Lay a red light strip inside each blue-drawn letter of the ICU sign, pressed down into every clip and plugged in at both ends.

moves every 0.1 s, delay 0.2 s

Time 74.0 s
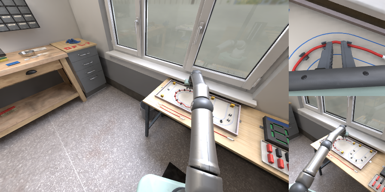C542 R604650448515588544598492483014e568593336

R503499499493465481500
R504500499493465481500
R503499499493465481500
R502500499492465481500
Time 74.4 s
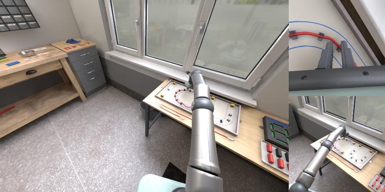C542 R605651447516589544586466537014e569593335

R502499499492465481500
R503499499492465481500
R503499499492465482500
R503499500492465482500
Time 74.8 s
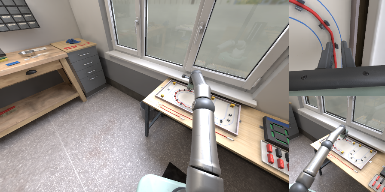C542 R607650447519588543541453578014e570593335

R503500499491465481500
R503500499491465481500
R503499499491465482500
R504500499491465482500
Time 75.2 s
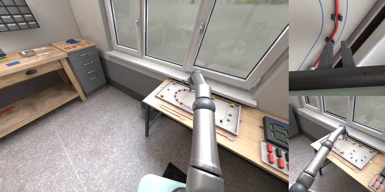C542 R608650446521588542481461590014e570593335

R503500499491465482500
R502499500491469484500
R502500500493476487500
R501509500496486493500
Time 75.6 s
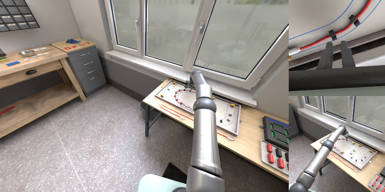C542 R609650446523588542429486569014e571593334

R501516500
R500521500499500500500
R500518500
R500510500
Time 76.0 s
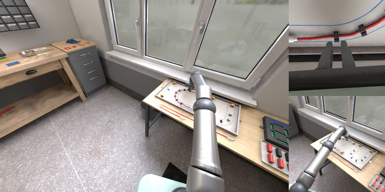C542 R610653446524588541414500551014e572595335

hold
hold
hold
R500492500500500500510
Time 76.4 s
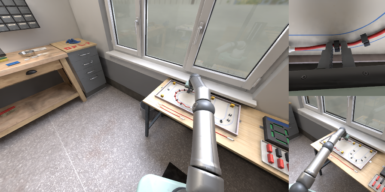C542 R610658446524588541414500551014e572597335

R500481500
R499477500
R499482500
R500490500
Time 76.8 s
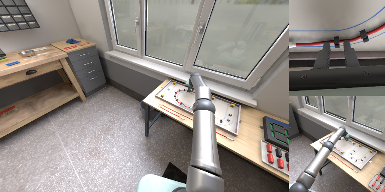C542 R610654446525588541414500551024e572595335

hold
hold
hold
R492500488500512507520
